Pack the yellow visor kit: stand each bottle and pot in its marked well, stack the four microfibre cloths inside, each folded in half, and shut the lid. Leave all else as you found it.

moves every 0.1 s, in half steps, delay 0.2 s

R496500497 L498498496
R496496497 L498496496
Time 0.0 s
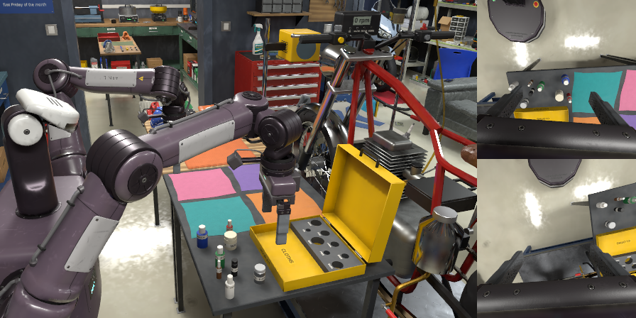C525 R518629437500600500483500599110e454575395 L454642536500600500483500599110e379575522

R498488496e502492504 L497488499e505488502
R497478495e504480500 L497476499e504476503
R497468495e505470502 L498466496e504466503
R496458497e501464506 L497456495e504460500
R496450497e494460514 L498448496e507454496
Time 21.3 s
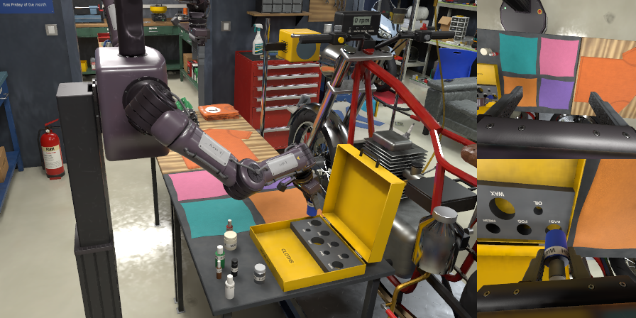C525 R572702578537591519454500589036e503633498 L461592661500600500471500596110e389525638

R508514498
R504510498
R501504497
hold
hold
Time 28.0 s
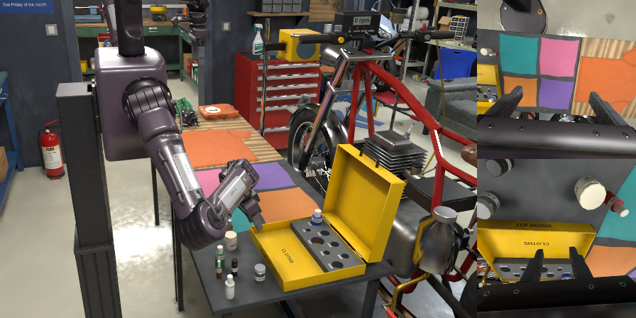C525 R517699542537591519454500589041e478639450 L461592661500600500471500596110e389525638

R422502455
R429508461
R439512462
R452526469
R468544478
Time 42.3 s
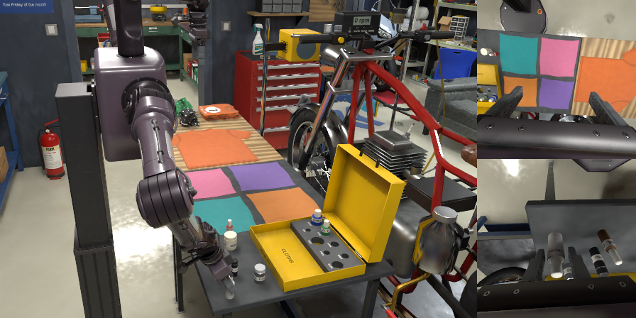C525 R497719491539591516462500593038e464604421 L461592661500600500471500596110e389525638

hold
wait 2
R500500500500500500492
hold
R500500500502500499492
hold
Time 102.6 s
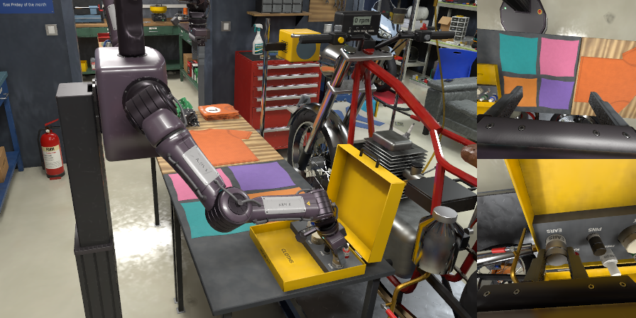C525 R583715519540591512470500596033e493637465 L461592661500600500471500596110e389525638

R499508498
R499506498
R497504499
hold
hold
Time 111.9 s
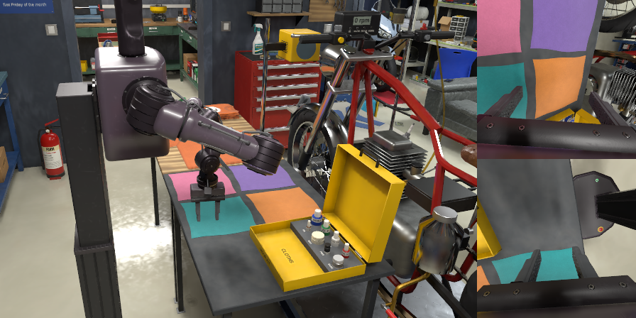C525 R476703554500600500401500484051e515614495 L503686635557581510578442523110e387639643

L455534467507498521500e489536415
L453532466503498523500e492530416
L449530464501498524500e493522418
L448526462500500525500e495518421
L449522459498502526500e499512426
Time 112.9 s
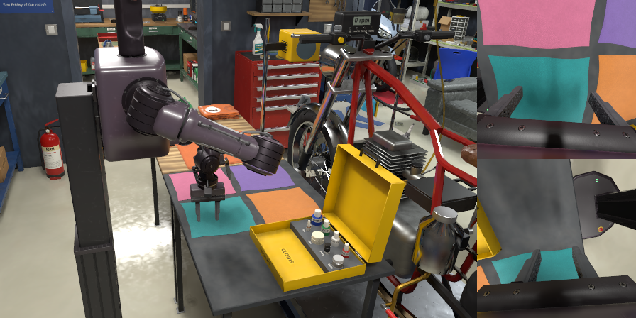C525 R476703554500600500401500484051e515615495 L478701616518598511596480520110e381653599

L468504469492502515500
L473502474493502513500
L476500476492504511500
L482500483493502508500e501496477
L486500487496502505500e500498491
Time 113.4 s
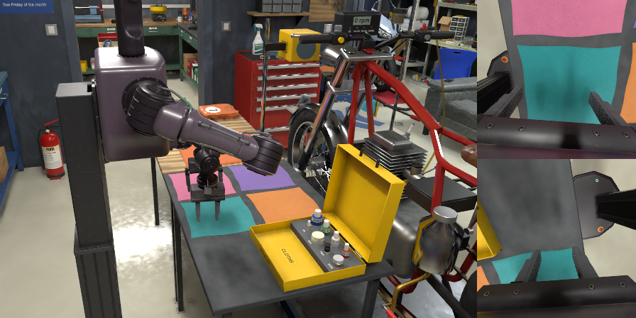C525 R476703554500600500401500484051e515614495 L469703608503600503598496518110e381652587

L492500493
hold
hold
B501501501
B508503506
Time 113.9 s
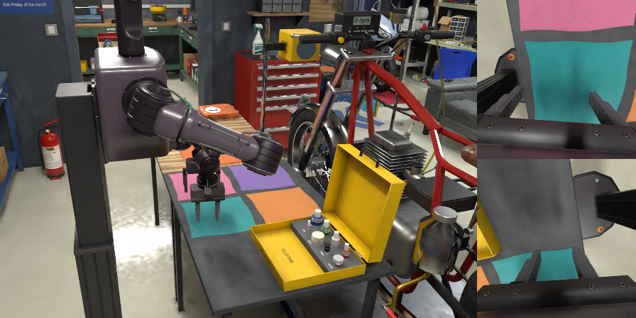C525 R476703554500600500401500484051e515615495 L467703605500600500599500517110e381651583

B519508514
B531513522
L506502506 B537516527
B536515527
B529512522
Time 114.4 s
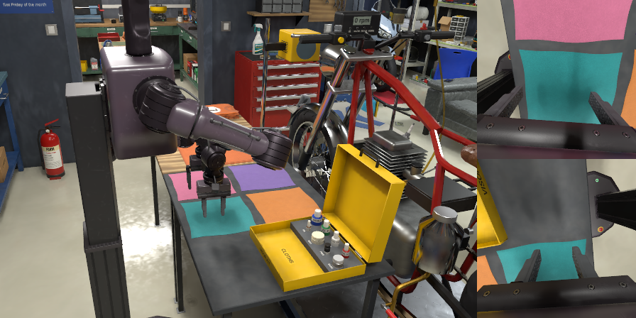C525 R483702563500600501402501479051e523614505 L471702614501600500598499522110e386652588

L493496495500500500500 B518508513
hold
hold
hold
hold
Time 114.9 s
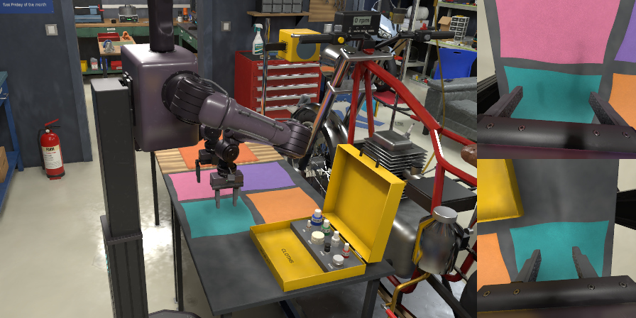C525 R491703577500600500404500473051e536615522 L477703626500600499596500527110e393651595

hold
hold
hold
hold
hold
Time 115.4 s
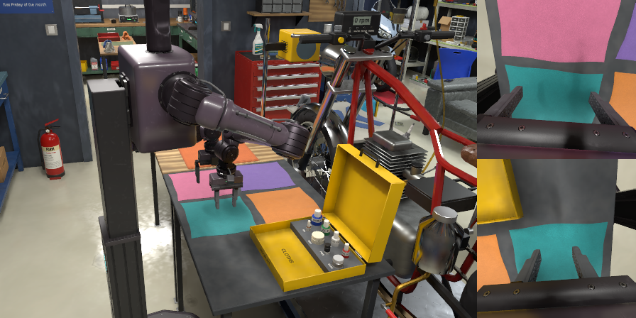C525 R491703576500600500404500473051e535614521 L477703626500600500596500527110e394652594

hold
R499508498 L499508498500500500492
R501520497e501498502 L499520498500500500473
R500534496e499502503 L497532495
R497544495 L495542491500500500460
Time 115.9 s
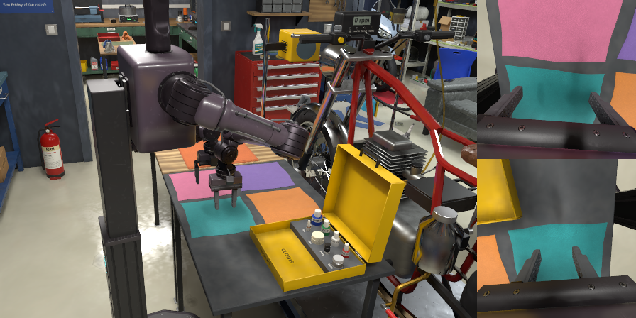C525 R490704576500600500404500473051e535615521 L476704625500600500596500527110e393651595

R496550493500498500500 L495550491500498500460
R497554490 L497554490502498499460
R498552492 L498552492502500499471
R500546496 L497546495
R498536496 L498536496
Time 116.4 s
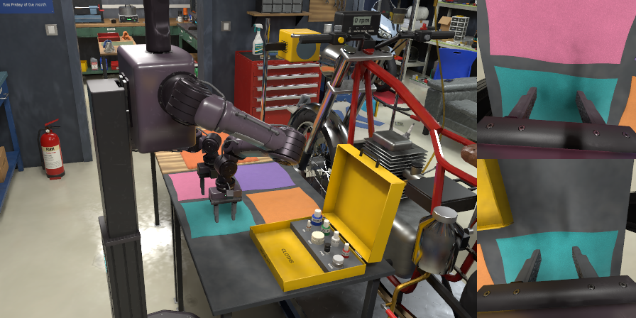C525 R490716574500600500404500472051e533619521 L476716624500600500596500528064e390652604

R497528499 L498528496
R497522499 L499520498
R499514498 L499514498
R499506498 L499506498
hold
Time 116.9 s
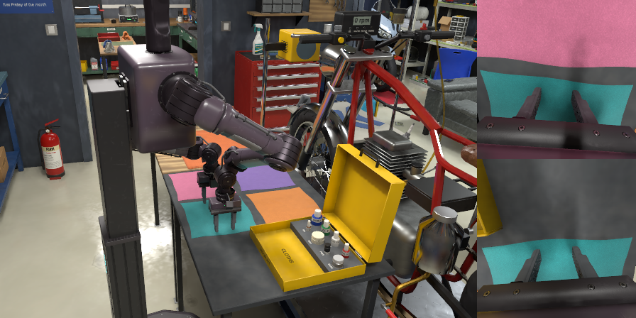C525 R490726574500600500404500472051e531624520 L476726623500600501596500528050e389652611

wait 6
R499500498 L498500496
R499502498
R499504498 L497502499
R499506498
R499506498500500500497 L500502500
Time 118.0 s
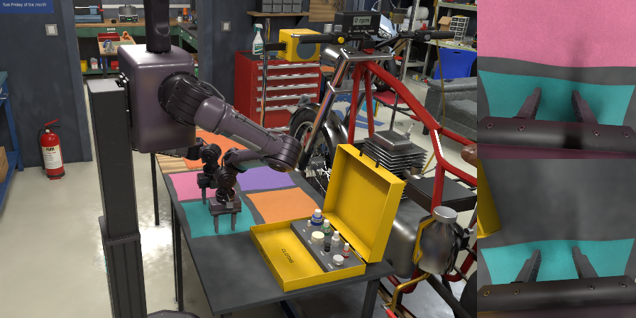C525 R490727574500600500404500472051e531624520 L476727623500600500596500528050e389652612

L500504500
L499504498
R499504498500500500496
R499504498500500500508
hold
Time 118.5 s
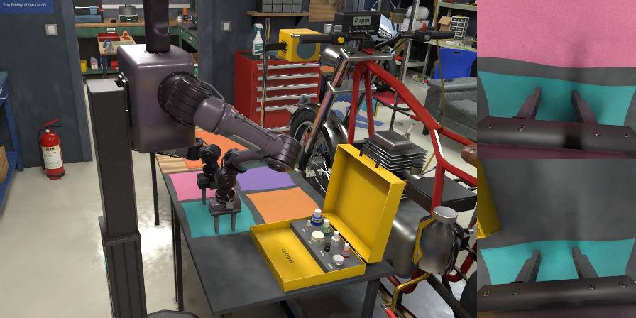C525 R490727574500600500404500472051e531624520 L476727623500600501596500528050e390652612

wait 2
R499506498500500500492 L500504500499500498490
L500504500499500498490
R499504498 L499504498500500500490
hold
L500502500500500500503
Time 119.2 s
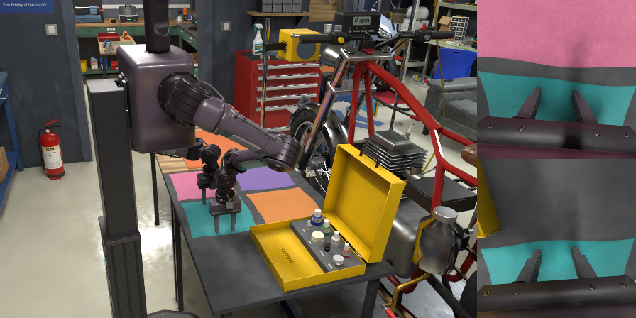C525 R490727574500600500404500472044e531624520 L476727623500600500596500528047e389652612

hold
R499504498500500500494 L497504499500500500491
L497504499500500500490
L497504499500500500490
hold
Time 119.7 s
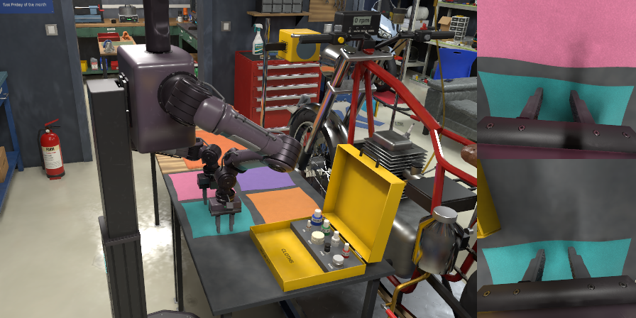C525 R490727574500600500404500472037e531624520 L476727623500600501596500528044e390652612

R499506498
L497504499500500500503
R499504498500500500491 L497504499500500500496
hold
hold
hold
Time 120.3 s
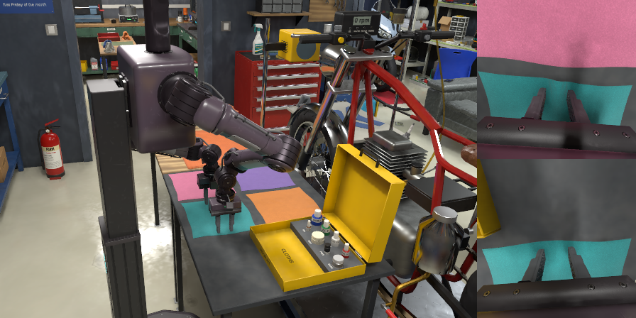C525 R490727574500600500404500472037e531624520 L476727623500600501596500528035e390652612

hold
R499500498 L499500498
hold
R500500500500500500503
hold
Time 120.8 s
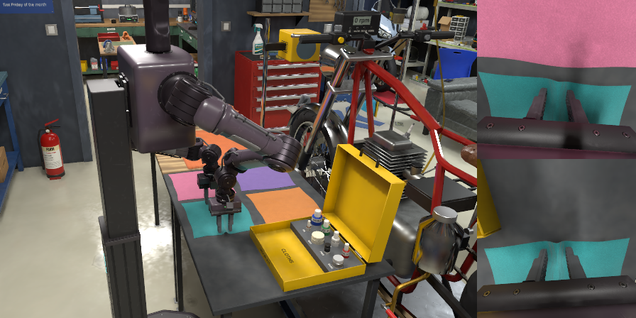C525 R490727574500600500404500472029e531624520 L476727623500600501596500528031e390652612

hold
R497500499500500500497
R497502499 L499502498
R499506498502500499500 L499504498
R499506498
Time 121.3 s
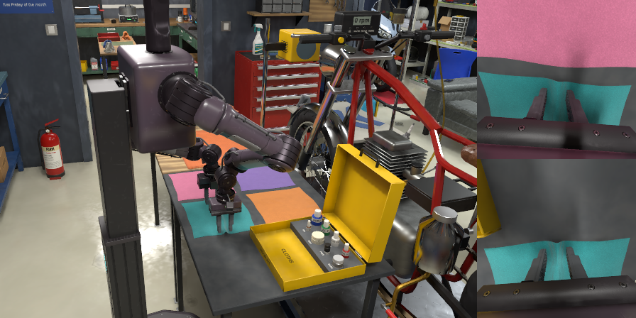C525 R490727574500600500404500472032e531624521 L476727623500600501596500528031e390652612

R499508498
R499506498 L499506498
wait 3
L499504498
R499504498500500500490 L499504498499500498490
R499504498500500500490 L499504498499500498490
R499506498500500500490 L499504498500500500490
R499506498500500500490
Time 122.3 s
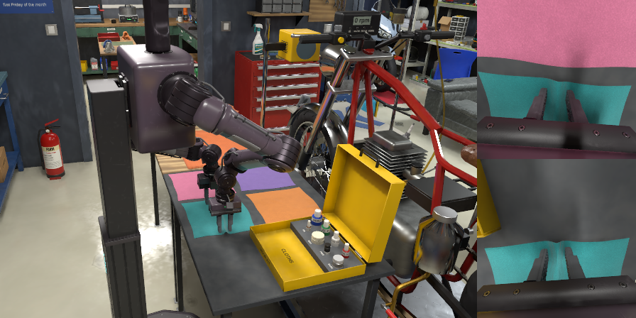C525 R490727574500600500404500472027e531624520 L476727623500600501596500528031e390652613

R499504498500500500491 L500504500500500500490
R499504498500500500491 L500504500499500498490
R499506498500500500495 L499506498499500498490
R499506498500500500495
L500504500500500500493
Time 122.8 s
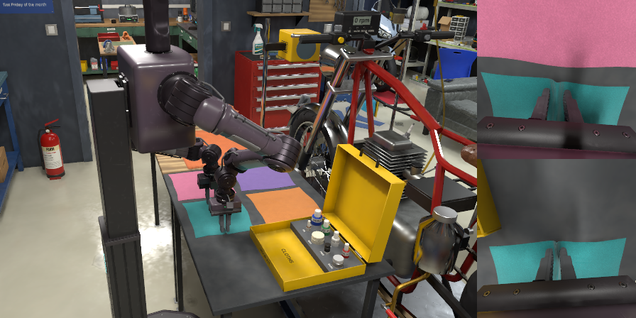C525 R490727574500600500404500472011e531624521 L476727623500600501596500528022e390652612

L500504500500500500493
hold
hold
hold
hold
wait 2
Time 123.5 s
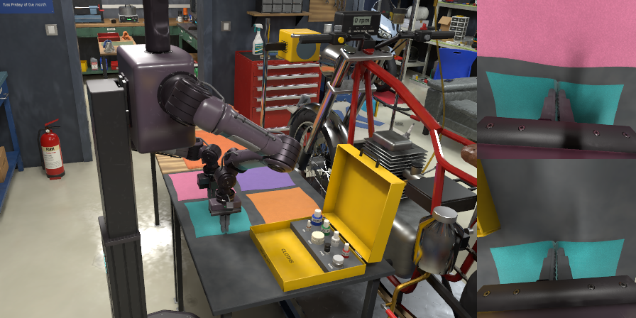C525 R490727574500600500404500472003e531624521 L476727623500600501596500528004e390652612

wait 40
R501502497 L497500499
R501494497 L497492499
R501482497 L498482501500500500495
R499472498 L499472498
R497464499 L498462496
R499456498502502499500 L497454499
R499450498 L500448500498500501500
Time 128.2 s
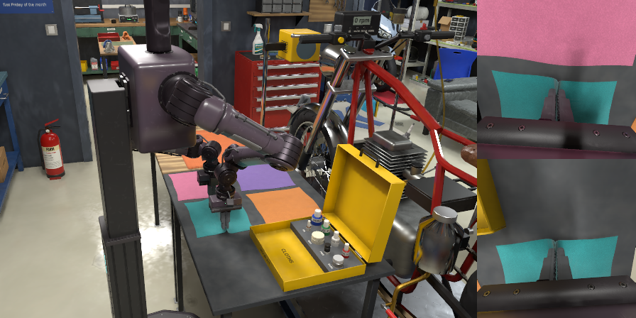C525 R490723574500600500404500472003e531623520 L476723623500600500596500528003e389652610

R502444499499500498500 L502444499
R507442501500500496500e516464514 L504444500501500497500
R511444503501500493500e520446525 L508444502503500494500
R514450504503498489500e519438531 L514448504503498489500
R514452506504498486500e515440533 L516452505504498486500
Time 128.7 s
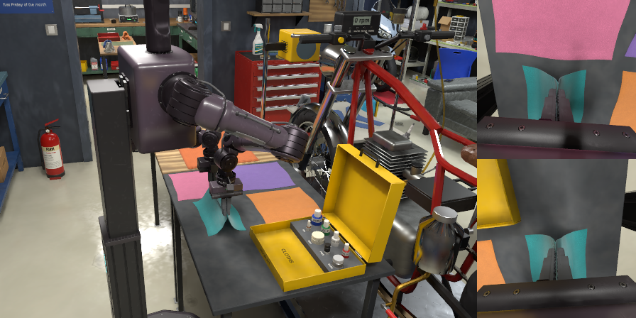C525 R492708574502600501404503473003e535616520 L477708623502600500596498528003e391652599

R515458503502500487500e511442533 L515458503504500486500
R515462503502500487500e507446530 L515462503504500486500
R515466503503498489500e502446529 L513466502503498489500
R513470502502498490500e502450526 L511470503502498492500
R510474502501500493500e501454522 L508476502502500492500
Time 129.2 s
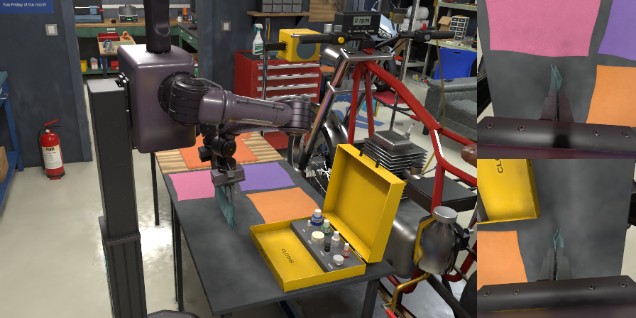C525 R496696576514599505405515472003e538600529 L481696625514599504595486528003e390650597

R509480500502500495500e499462514 L507480501503500494500
R505484502502500495500e499470514 L504484500502500495500
R503488501e498480510 L503488501
R502494499e497488504 L502494499
hold
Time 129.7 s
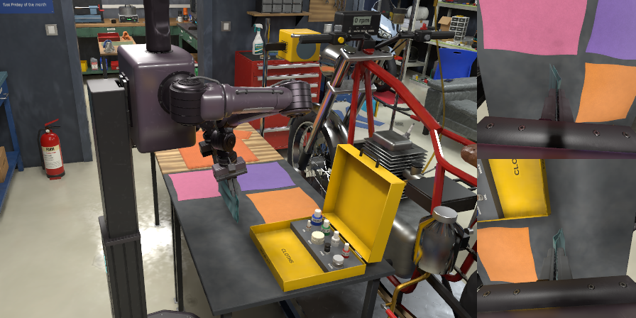C525 R499690577520598506406521472003e538589535 L484690625519598506594480529003e389650597

hold
hold
hold
hold
hold
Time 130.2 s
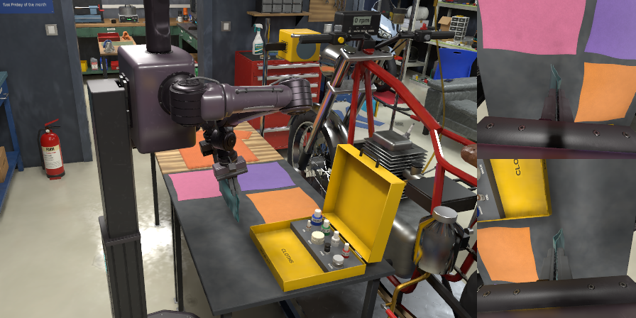C525 R499690577520598506406521472003e538587535 L484690625519598506594480529003e390651596

hold
hold
hold
hold
hold
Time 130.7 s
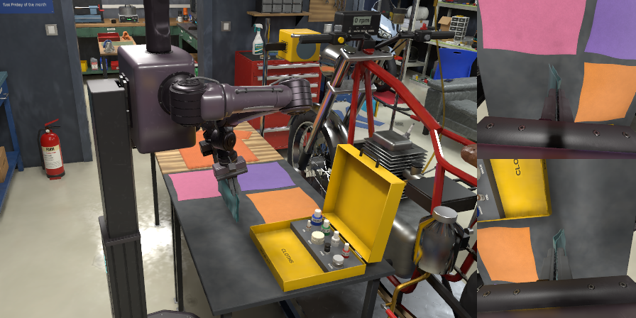C525 R499690577520598506406521472003e538587535 L484690625519598506594480529003e390651596

hold
hold
hold
hold
hold
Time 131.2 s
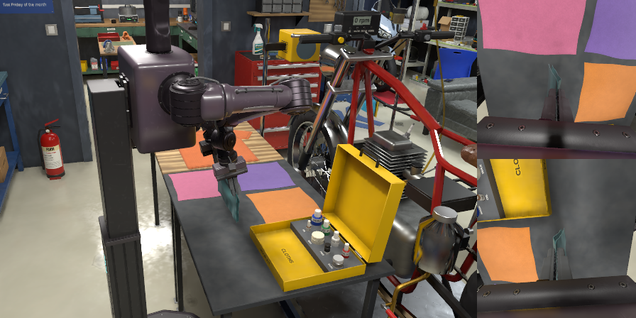C525 R499690577520598506406521472003e538587535 L484690625519598506594480529003e390651596

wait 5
B502500493
B505499479
B508499468
B508499470
B505499483
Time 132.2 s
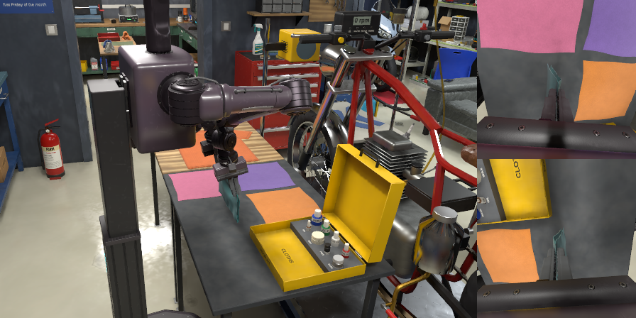C525 R500690575520598506406521474003e538587532 L486690624520598505594480526003e392651597

hold
hold
hold
hold
hold
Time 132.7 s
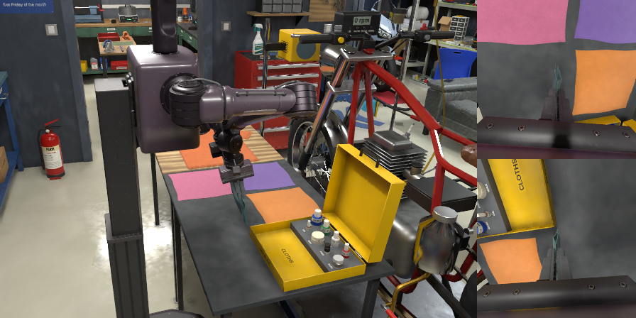C525 R504690571520598505404521480003e539587527 L493690621520598504596480520003e397650600

hold
hold
hold
hold
hold
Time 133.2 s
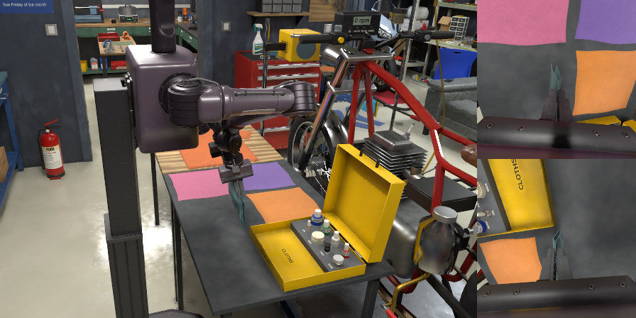C525 R504690571520598504404521480003e539587527 L493690621520598504596480521003e397651600

hold
hold
hold
hold
hold
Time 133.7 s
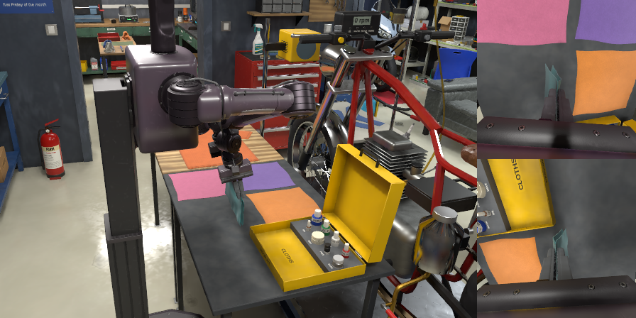C525 R504690571520598505404521480003e539587527 L493690621520598504596480520003e397651600

hold
R503498494 L503498494
R510498488 L508498489
R516500483 L513500482
R520500478501498497500 L519498476501498497500
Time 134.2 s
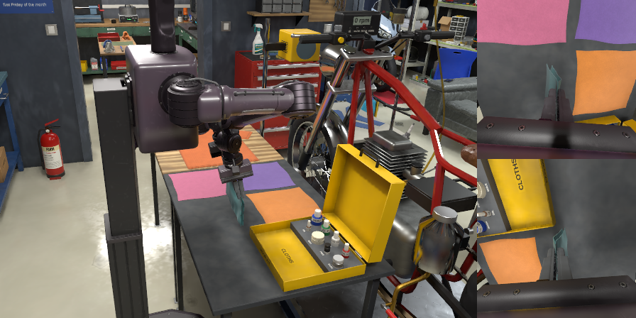C525 R504690571520598504404521480003e539587526 L493690621520598504596480521003e397651601

R525498471 L525498471
R531496465 L529498464
R538498460501498497500 L534498457501498497500
R544498454 L540498452
R548498450501498497500e499480421 L545498449500498496500
